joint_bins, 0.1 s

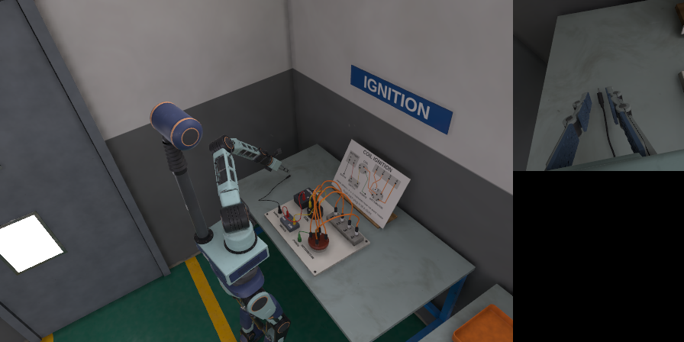R joints -65 66 -32 85 -10 8 -117, 610 395 85, 63 3 -78, 6 -100 0, 31. Torso joints 445. Base. Camera -394 -944 1518, 39 66 -65, 78 -60 -14

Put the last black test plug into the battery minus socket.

127 134 125 125 129 125 131 57 128 128 128 128
